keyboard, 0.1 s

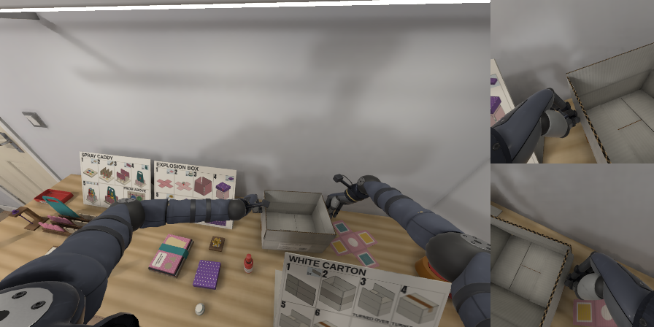R 359 636 425, -43 79 -43, 6 50 86, 0, tips 12 50 121, 21 47 124, 3 53 125, -13 51 121, -27 53 109. L 64 637 444, 40 91 3, -6 6 -100, 0, tips 13 -49 121, 21 -47 124, 5 -50 125, -13 -51 122, -28 -53 110. Base. Camera 1568, 0 63 78, 100 0 0

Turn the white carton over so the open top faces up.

R> f6 w3 i1 L> f6 w3 i1
